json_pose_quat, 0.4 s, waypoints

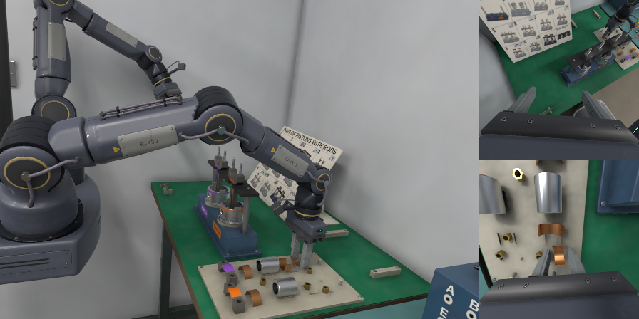R 655 -232 18, 0 0 -100, -4 100 0, 34. L 451 285 298, 47 -33 -82, -57 -82 0, 92. Base. Camera 152 -910 484, 39 88 -25, 92 -38 10
{"right": {"position": [0.655, -0.232, 0.018], "rotation": [0.001, 0.022, -1.000, 0.000], "gripper": 0.034}, "left": {"position": [0.451, 0.285, 0.298], "rotation": [0.089, 0.911, -0.284, 0.287], "gripper": 0.092}, "base": [0.000, 0.000, 0.000]}

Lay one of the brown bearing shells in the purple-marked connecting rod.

{"right": {"position": [0.654, -0.233, 0.014], "gripper": 0.000}}
